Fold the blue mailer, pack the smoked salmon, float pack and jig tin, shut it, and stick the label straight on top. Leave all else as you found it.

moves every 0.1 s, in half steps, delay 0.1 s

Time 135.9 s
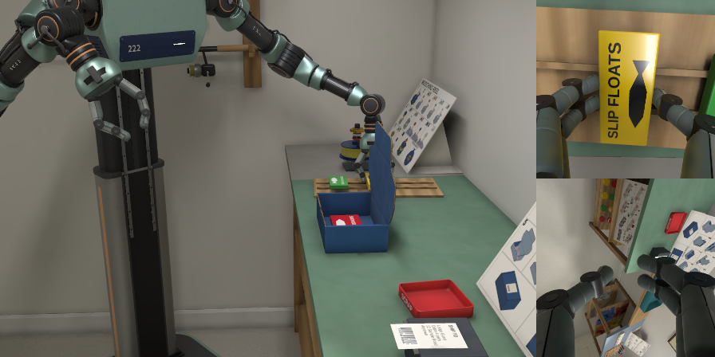C517 R435557545555582486582450529025t500478646i512520646m488520646e343551584 L584644722504598482400505504049t500534645i512467646m488468647e514550760

L466424479491496489500
L435450455493496491500
L411466435495494494500
L401474425495494496500
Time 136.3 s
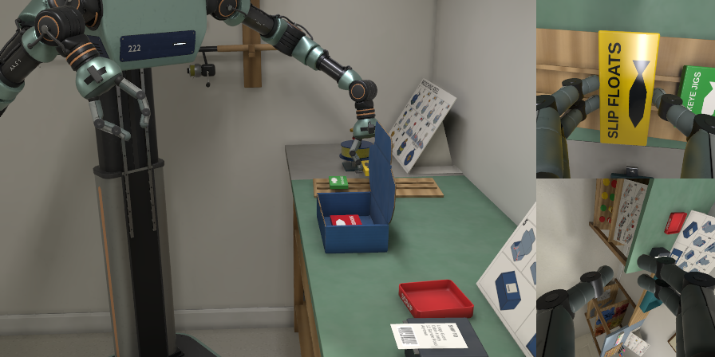C517 R435556545555582486582450530025t500478646i512520646m488520646e343551584 L576630717513597478401513500049t500534645i512467646m488468647e517530773

L402476422495494496500
L406478424496494495500
L422482422498494497500
L441486417496496498500
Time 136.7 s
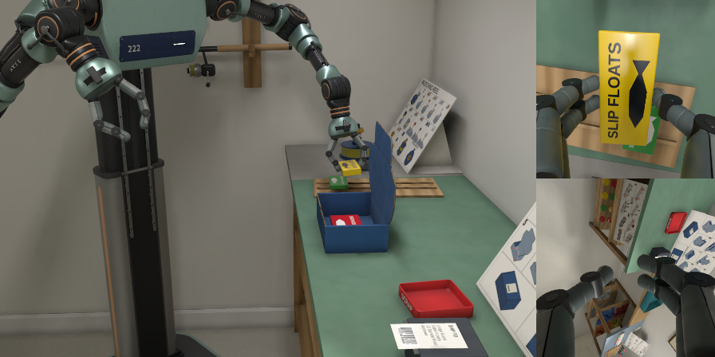C517 R435557545555582486582450529025t500478646i512520646m488520646e343551584 L556626700517596477401517496049t500534645i512467646m488468647e514531774

L467492412
L488498406
L497502401500500500500
L499502387
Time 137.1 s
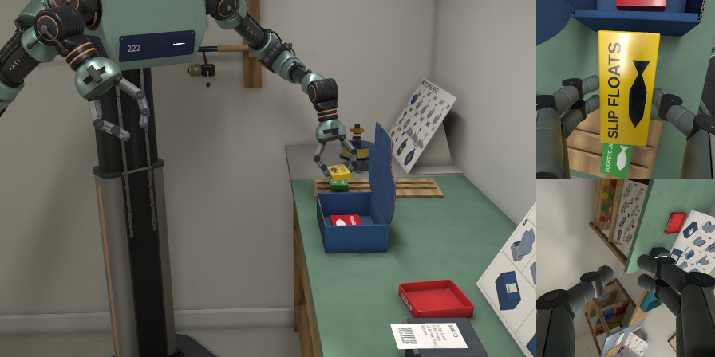C517 R434556545555582486582450530025t500478646i512520646m488520646e343551584 L551625681518595475402517495049t500534645i512467646m488468647e499562760

L498502383
L495500380
L495500382
L497500381
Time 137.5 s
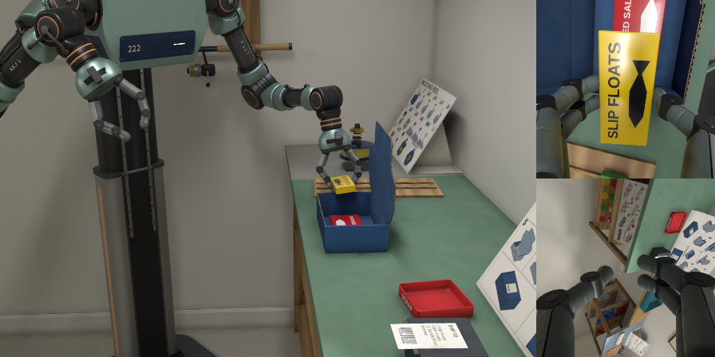C517 R435557545555582486582450529025t500478646i512520646m488520646e343551584 L550626656518595475402517495049t500534645i512467646m488468647e491578729

L496500397
L498500446
L500500487
hold
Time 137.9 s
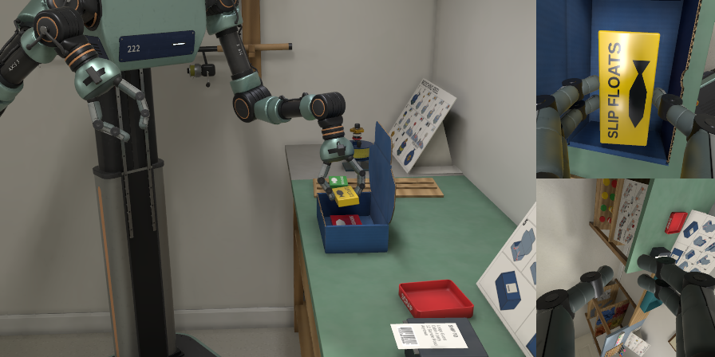C517 R434557544555582486582450529025t500478646i512520646m488520646e342551584 L550626638518595476402517495049t500534645i512467646m488468647e488580713

hold
hold
hold
L501500502
